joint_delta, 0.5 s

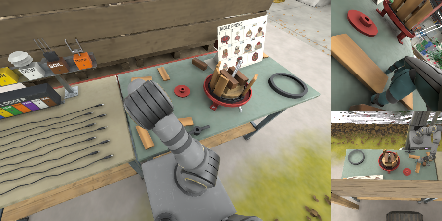R joints -47 33 -38 112 -15 59 126, 410 -13 13, 0 0 -100, -27 -96 0, 39, tips 13 4 105, 13 74 106, 5 37 62. Torso joints 477. Base. Camera 7 134 638, 54 -20 -82, -34 -94 0

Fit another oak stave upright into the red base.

R501501500499500499499492t500505500i500495500m500500499 B500500500
